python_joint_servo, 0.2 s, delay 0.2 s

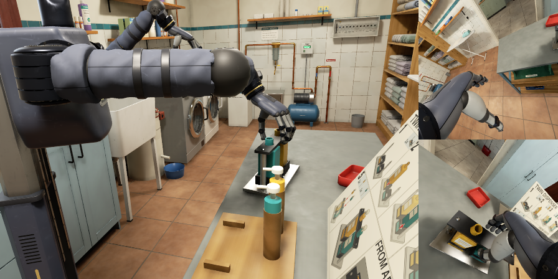R joints 88 14 -95 85 55 -100 110, 599 -60 137, -2 -2 -100, 75 -66 0, 52, tips 15 13 125, 21 80 126, 4 80 126, -13 81 122, -28 82 110. L joints 1 84 37 115 86 -93 21, 418 446 346, 0 0 -100, -100 0 0, 96, tips 15 12 123, 21 -106 124, 4 -106 125, -13 -107 122, -28 -104 102. Torso joints 733. Base. Camera 250 -839 425, 18 93 -32, 98 -21 -5
right.servo_j([1.537, 0.239, -1.652, 1.481, 0.953, -1.751, 1.926])
right.gripper.move(0.052)
right.move_thumb(0.015, 0.013, 0.125)
right.move_index(0.021, 0.080, 0.126)
right.move_middle(0.004, 0.080, 0.126)
right.move_ring(-0.013, 0.081, 0.122)
right.move_little(-0.028, 0.082, 0.110)
left.servo_j([0.017, 1.464, 0.652, 2.006, 1.501, -1.626, 0.369])
left.gripper.move(0.096)
left.move_thumb(0.015, 0.012, 0.123)
left.move_index(0.021, -0.106, 0.124)
left.move_middle(0.004, -0.106, 0.125)
left.move_ring(-0.013, -0.107, 0.122)
left.move_little(-0.028, -0.104, 0.102)
torso.move(0.733)
base.move(0.000, 0.000, 0.000)

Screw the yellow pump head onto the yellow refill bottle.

right.servo_j([1.613, 0.365, -1.597, 1.637, 0.981, -1.739, 1.773])
right.gripper.move(0.049)
right.move_thumb(0.015, 0.015, 0.125)
right.move_index(0.021, 0.079, 0.126)
right.move_middle(0.004, 0.078, 0.126)
right.move_ring(-0.013, 0.079, 0.122)
right.move_little(-0.028, 0.081, 0.110)
left.servo_j([0.017, 1.466, 0.652, 2.009, 1.503, -1.625, 0.372])
